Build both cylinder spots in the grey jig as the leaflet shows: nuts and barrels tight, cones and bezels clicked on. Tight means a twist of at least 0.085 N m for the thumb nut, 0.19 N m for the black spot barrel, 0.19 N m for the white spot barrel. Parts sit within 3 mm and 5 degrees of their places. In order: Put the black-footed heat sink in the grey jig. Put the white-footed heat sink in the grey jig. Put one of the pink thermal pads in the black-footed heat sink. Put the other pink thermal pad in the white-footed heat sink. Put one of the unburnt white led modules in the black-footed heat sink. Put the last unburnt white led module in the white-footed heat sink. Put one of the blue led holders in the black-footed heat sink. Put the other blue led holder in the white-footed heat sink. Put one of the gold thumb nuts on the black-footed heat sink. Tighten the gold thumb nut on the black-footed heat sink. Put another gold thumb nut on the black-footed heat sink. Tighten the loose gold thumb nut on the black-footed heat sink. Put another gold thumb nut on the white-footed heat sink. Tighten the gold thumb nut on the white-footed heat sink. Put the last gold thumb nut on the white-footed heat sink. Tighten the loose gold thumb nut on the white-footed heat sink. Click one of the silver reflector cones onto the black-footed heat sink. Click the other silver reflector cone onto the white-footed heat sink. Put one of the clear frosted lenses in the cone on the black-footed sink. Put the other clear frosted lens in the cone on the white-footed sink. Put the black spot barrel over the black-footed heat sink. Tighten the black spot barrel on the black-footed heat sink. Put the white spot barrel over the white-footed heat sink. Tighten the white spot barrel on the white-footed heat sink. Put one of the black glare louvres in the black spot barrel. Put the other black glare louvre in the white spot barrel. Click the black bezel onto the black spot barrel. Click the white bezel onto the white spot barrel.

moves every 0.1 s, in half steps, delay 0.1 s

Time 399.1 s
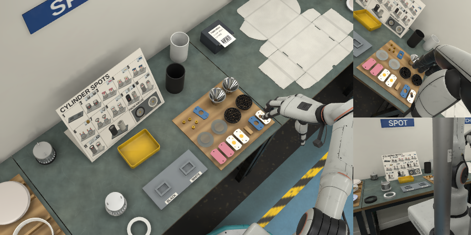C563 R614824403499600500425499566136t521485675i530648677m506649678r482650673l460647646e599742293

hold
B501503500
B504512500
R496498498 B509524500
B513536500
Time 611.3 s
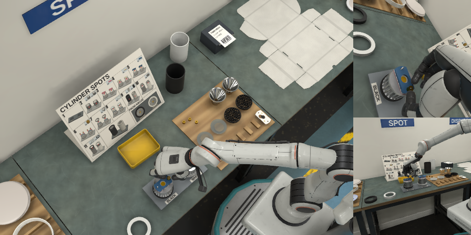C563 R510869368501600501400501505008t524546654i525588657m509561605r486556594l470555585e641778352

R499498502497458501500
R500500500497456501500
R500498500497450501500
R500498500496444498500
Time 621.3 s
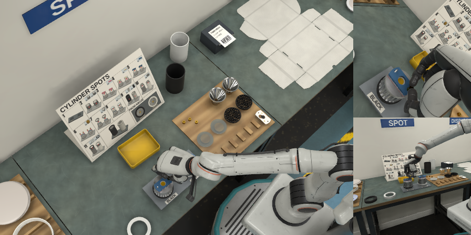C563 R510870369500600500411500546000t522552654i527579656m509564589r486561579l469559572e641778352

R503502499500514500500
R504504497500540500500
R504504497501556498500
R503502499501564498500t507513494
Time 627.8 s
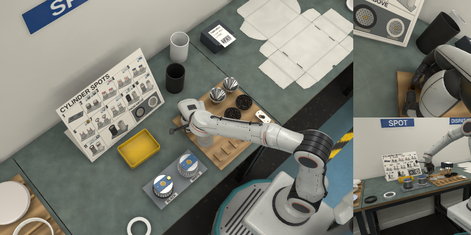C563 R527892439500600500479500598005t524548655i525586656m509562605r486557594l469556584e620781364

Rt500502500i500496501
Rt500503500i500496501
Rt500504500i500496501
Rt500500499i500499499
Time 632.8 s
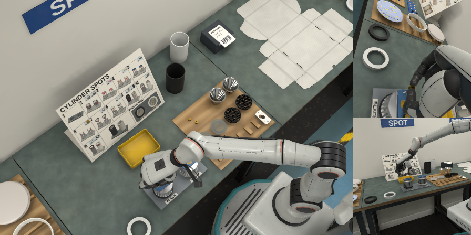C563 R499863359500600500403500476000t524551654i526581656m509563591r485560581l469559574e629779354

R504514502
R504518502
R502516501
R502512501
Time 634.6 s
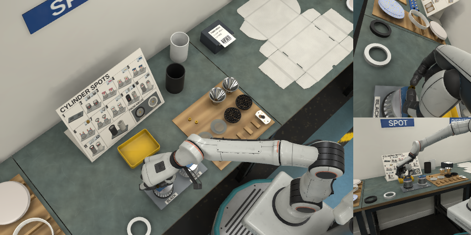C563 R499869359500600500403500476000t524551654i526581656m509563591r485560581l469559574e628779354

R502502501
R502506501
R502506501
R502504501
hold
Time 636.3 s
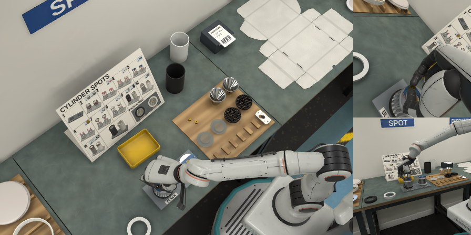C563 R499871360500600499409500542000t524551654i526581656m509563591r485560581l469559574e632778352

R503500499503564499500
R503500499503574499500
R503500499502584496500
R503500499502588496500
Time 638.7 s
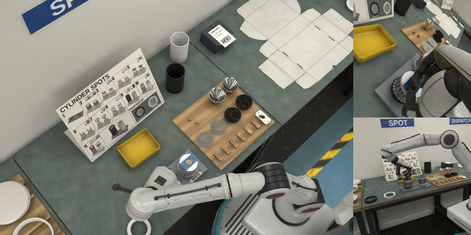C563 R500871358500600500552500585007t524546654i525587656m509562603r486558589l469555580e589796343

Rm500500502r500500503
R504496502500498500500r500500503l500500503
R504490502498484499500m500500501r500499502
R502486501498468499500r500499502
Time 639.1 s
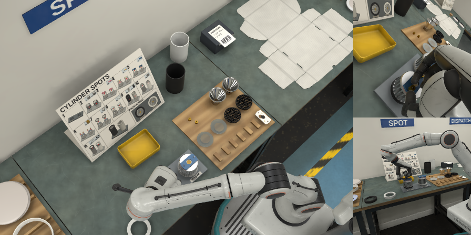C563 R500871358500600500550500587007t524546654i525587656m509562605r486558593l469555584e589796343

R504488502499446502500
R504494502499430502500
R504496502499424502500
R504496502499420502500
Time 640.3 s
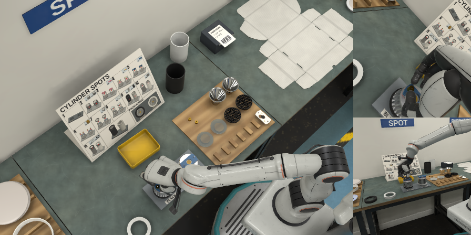C563 R500869359502600500412502548007t524546654i525587656m509562605r486557594l469555585e629779351

R501496503498454504500
R501498503498456504500
R501498503497456501500
R500498504497456501500
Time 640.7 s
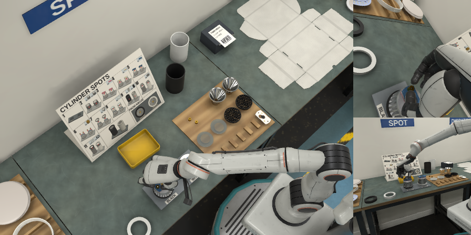C563 R499869359501600500401501513007t524546654i525587656m509562605r486557594l469555585e632778352

R500496504497456501500
R501500503499462502500
R500504500499468502500
R500506500499478502500
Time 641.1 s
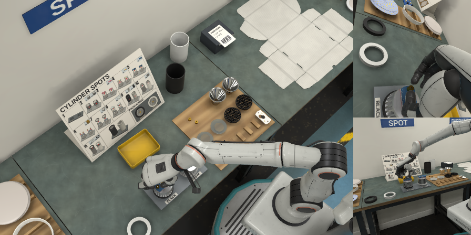C563 R499869359500600501402500482007t524546654i525587656m509562605r486557594l469555585e630779354

hold
R502500501498498499500
hold
Rt500505500i500495500
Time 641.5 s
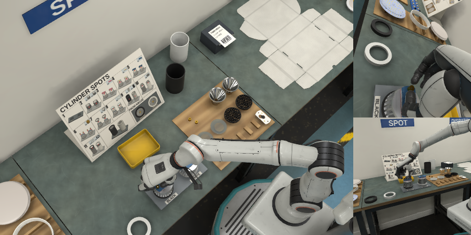C563 R498870359500600501403500475007t524546654i525587656m509562605r486557594l469555585e628779354

R504498502
Ri501495500
Rt500498500i501495500
Ri500498500
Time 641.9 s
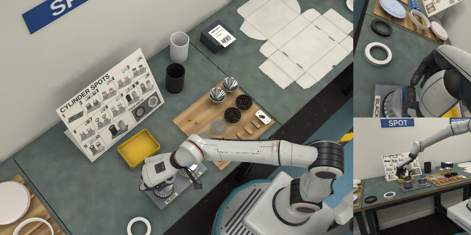C563 R499870359500600500403500475000t525550654i526582657m509562605r486557594l469555585e628779354

Rt500502499i500498498m500500499r500500499l501500499
Rt501506498i501495497m500500496r500500496l501501496
Rt501508497i501493496m500500495r500500496l501501496
Rt501505498i501495497m500500495r500500496l501501496
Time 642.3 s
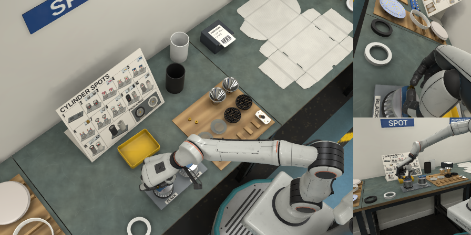C563 R499870359500600500403500475000t525551654i526580656m509562602r486557591l470556582e628779354

Rt500506498i501494497m500500495r500500496l501501496
Rm500500496r500501496
Rm500500496r500501496l500501497
Rt501507497i501493497m500500496r500501496l500501497
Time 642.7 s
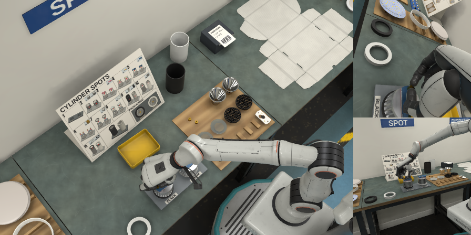C563 R499870359500600500403500475000t524551654i526580656m509562596r486557586l470557577e628779354

Rm500500496r500501496l500501497
Ri501492497m500500496r500501496l500501497
R504498502500510500500m500501497
R504498500500528500500m500502498r499502498l500501498
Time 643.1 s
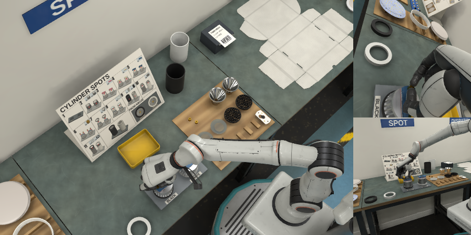C563 R499870359500600500403500476000t524552654i526580656m509562591r486559581l469559573e628779354

R504500500499540502500t501507497i502492496m500502498
R504500500499542502500r499502499
R504498500502542501500
R503498499502542501500
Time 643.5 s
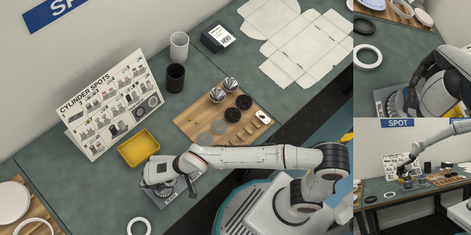C563 R499870359500600499400500505000t524552654i527580656m509564589r485560580l469559572e631778353

R503498499502544501500
R504500500500544500500
R503500499500546500500
R503500499503552499500
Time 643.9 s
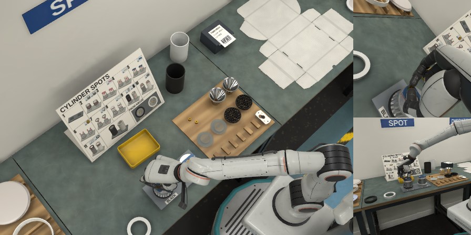C563 R500870359500600499408500538000t524552654i527580656m509564589r485561580l469559572e632778352

R503500499503560499500
R503500499503568499500
R503498499503580499500
R501500498501586498500
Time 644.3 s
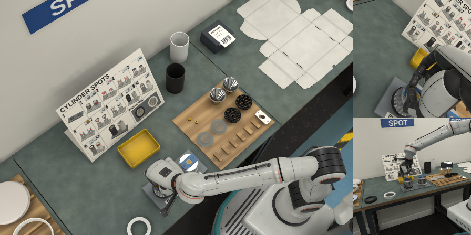C563 R500870359499600499436500577000t524552654i527580656m509564589r485561580l469559572e627779350

R502500496501588498500
R502500496502588496500
R502500496502588496500
R502500496501588498500t502508497i501491496
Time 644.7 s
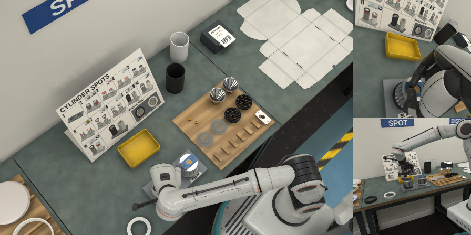C563 R500870359498600500498500600000t524552654i527580656m509564589r485561580l469559572e609784345

R501500498499588497500
R499500497499568497500
R501502498499532497500
Rt501504499i501496498
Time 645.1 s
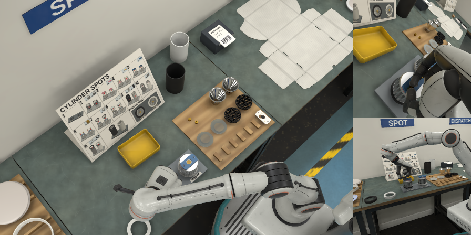C563 R500870358498600501551500586000t525552654i526579657m509564589r485561580l469559572e591794343

R502500501499500497500t500500501i500499500
Rt500499500i500501500
Rt500498500i500501500
Rt500498499i500502499
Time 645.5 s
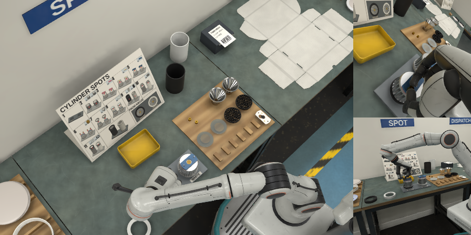C563 R500870358500600500552500585001t524550654i526581657m509564589r485561580l469559572e589796343

Rt500497500i500502500
Rt500495500i499506499m500498506r500500504l501498505
Rt500498501m500497510r500499506
Ri499503500m500497511r501495507l501497508
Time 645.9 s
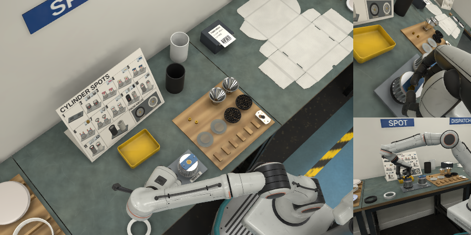C563 R500870358500600500552500585007t524546654i526586656m509563592r485560582l469558575e589796343

Rm500500509r500497506l500499505
Rm499502505r500498505l500500504
Rm499500503l501500502
Rm500500502r500500503l501500502
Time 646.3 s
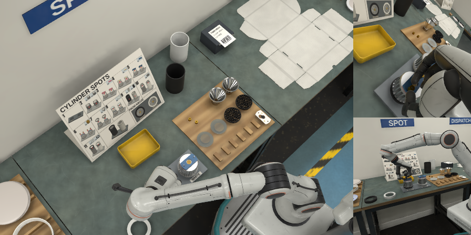C563 R500870358500600500552500585007t524546655i525588657m509562603r486556590l469556581e589796343

Rm500500502r500500503l500500502
Rr500501502l500500502
R504496502500492500500r500501501l501499501
R504492502498476499500l501499501
R504490502498456499500
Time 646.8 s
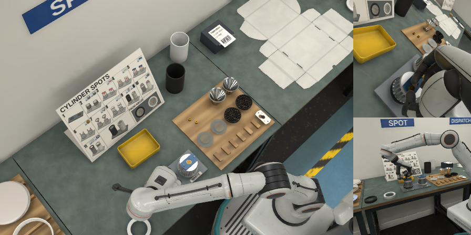C563 R500870358500600500550500587007t524546655i525588657m509561605r486557593l470556584e590795343

R504494502499438502500
R504496502499426502500
R504496502499422502500
R501496503499422502500
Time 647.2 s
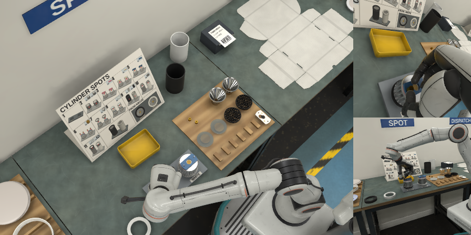C563 R500869359501600499508501600007t524546655i525588657m509561605r486557593l470555585e602787344

R501496503498422504500
R501496503498420504500
R503496504498420504500
R504496502498424504500
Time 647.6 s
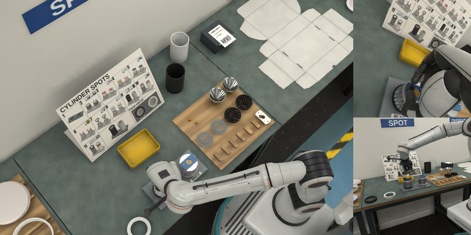C563 R500869359502600499450501587007t524547655i525588657m509561605r486557593l470555585e619781348

R502496501498430504500
R501496503498436504500
R500498504498444504500
R500496504497454505500
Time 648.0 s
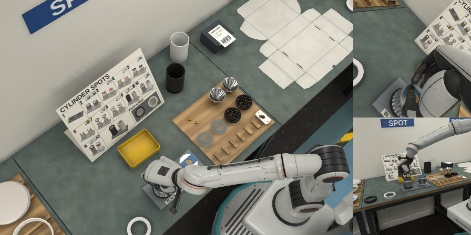C563 R500869359502600500412502547007t524547655i525588657m509561605r486557593l470555585e630778351

R501498503498456504500
R501498503499456502500
R501498503497458501500
R501496503497458501500
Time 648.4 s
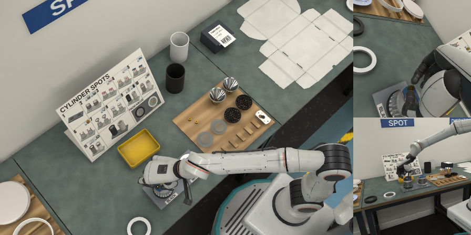C563 R499869359501600501401501513007t524547655i525588657m509561605r486557593l470555585e632778352

R501498503497458501500
R499502502499464502500
R499506502499470502500
hold
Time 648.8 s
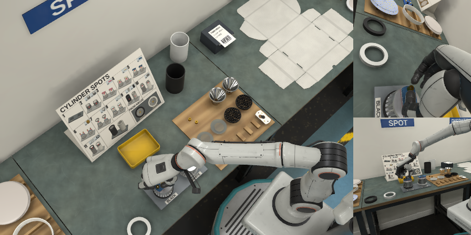C563 R499869359500600501402500482007t524547655i525588657m509561605r486557593l470555585e629779354

R502500501497496501500
hold
Rt500503500i500497500
Rt500505500i501495500
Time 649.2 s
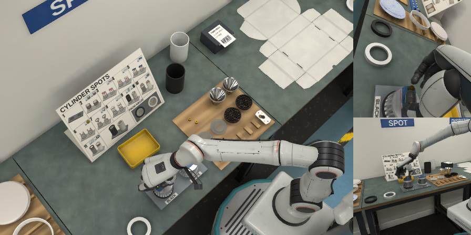C563 R499870359499600500403500475007t524547655i525588657m509561605r486557593l470555585e628779354

Ri501494500
Rt500503500i501494500
Rt500498500i500494500
Rt500500499i500498499
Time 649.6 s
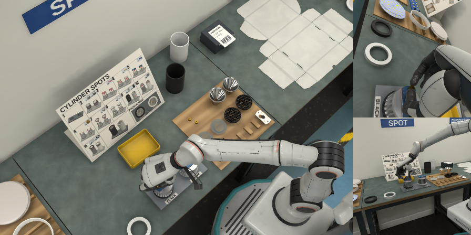C563 R499870359500600500403500475000t524551655i526582657m509562605r486557593l470555585e628779354

Rt501504498i501496497m500500498r500500498l500500498
R504500502t501508496i501493495m500500495r500500496l501500496
Rt501508496i501492495r500500496l501501496
Rt501508497i501491496m500500495r500500496l501501496
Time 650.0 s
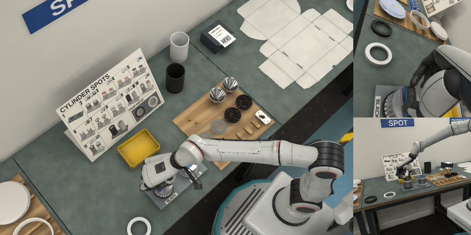C563 R499870359500600500403500475000t525551654i526580656m509562601r486557590l470555582e628779354

R502498501m500500496r500500496l501501496
Rm500500496r500501496
Rm500500496r500501496l500501497
R504498502500502500500m500500496r500501496l500501497
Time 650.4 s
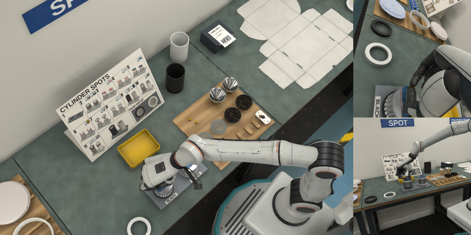C563 R499870359500600500403500475000t525552654i526580657m509562596r486557585l470557577e628779354

R504500502500518500500m500500496r499501496l500501497
R504500502500536500500m500501496l500501497
R504500500500542500500r499502498
R504498500500542500500m500502498r500502498l500501498
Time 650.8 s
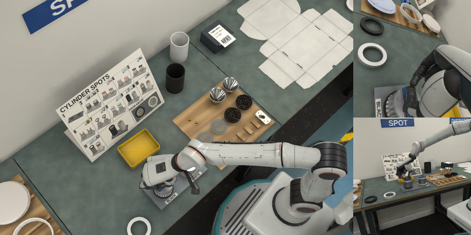C563 R499870359500600500400500493000t525552654i526580657m509563591r486558581l469558573e630779354

R504500500502542501500
R504500500502544501500
R504498500502544501500
R504500500502544501500r499502499
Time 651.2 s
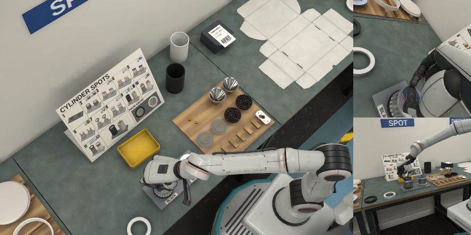C563 R499870359500600499403500526000t525552654i526580657m509564589r486560580l469559572e632778352

R503500499500548500500
R503500499500558500500
R502498501503564499500
R503498499503574499500
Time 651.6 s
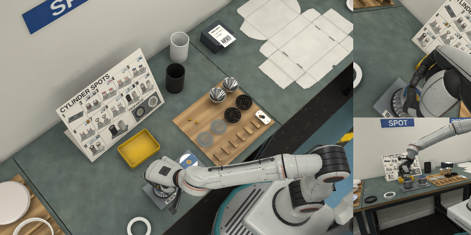C563 R500870359499600499422500562000t525552654i526580657m509564589r485561579l469559572e630779351

R503500499503582499500
R503500499501586498500
R501500498501588498500
R502500496502590496500
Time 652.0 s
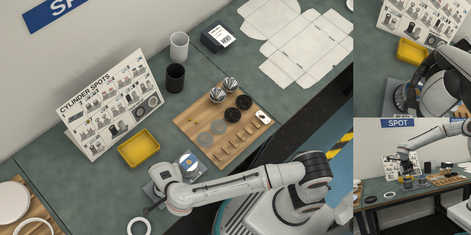C563 R500870359498600499473500596000t525552654i526580657m509564589r485561579l469559572e617781347

R502500496502590496500
R502500496499588497500
R502500496499582497500
R501500498499552497500
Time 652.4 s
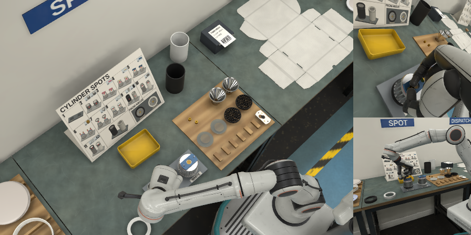C563 R500870358498600500539500592000t525552654i526580657m509564589r485561579l469559572e597790343

Rt500506498i501493497
R503500499t500502499i500497499
Rt500499500i500501500
Rt500498500
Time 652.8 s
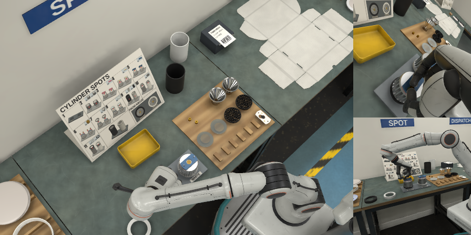C563 R500870358499600500552500585000t524551654i526580657m509564589r485561579l469559572e589795343

Rt500498500i500502499
Rt501497500i500502499
Rt500495500i499506500m500499502r500499502l500499502
R502498501t500497500i499506500m500499508l501496504
Ri500503500m500497511r500497508l500499506
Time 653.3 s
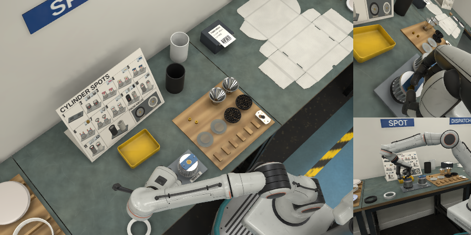C563 R500870358500600500552500585005t525548654i525584656m509564590r485561580l469559572e589795343

Rm500499510r500498505l502497506
Ri500499500m500500503r500498509l501499507
Rm500500503r500499507l501499506
Rm500500503
